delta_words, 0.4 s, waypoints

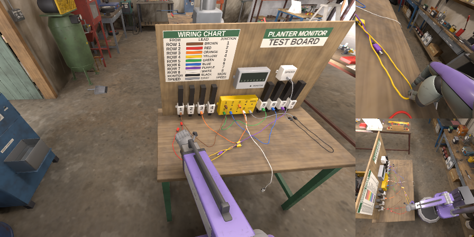R 128 818 498, 3 99 13, 76 7 -65, 0, tips 15 37 122, 16 59 122, 6 37 86, -8 32 78, -18 32 70. Base. Camera 1692, 0 67 74, 100 0 0

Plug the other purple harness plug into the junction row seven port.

R left 9 down 1 near 6 tipaway 0t496496501i500500500r500500500l501501500 B500501500
